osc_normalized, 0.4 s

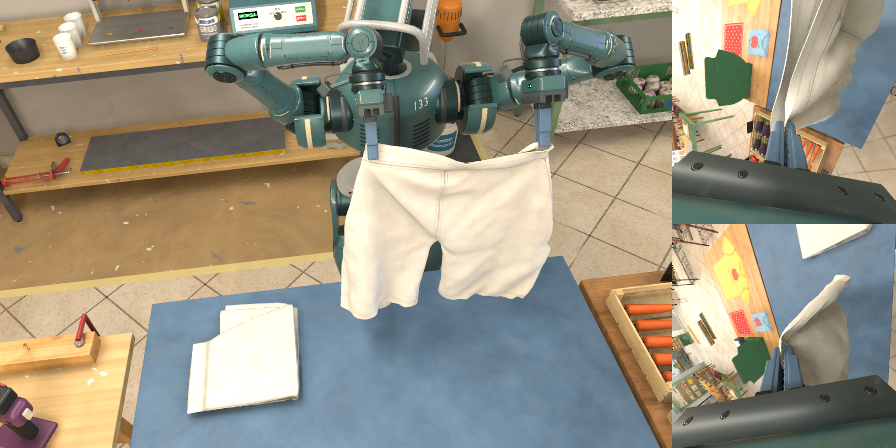R 399 -82 584, 58 0 -82, -82 0 -58, 4. L 399 254 582, 57 0 -82, -82 1 -57, 3. Base. Camera 1270 -158 1289, -70 -1 -72, 6 100 -6

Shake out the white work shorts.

[0.000, 0.000, 0.000, 0.000, 0.000, 0.000, 0.89, 0.000, 0.000, 0.000, 0.000, 0.000, 0.000, 0.92, 0.000, 0.000, 0.000]
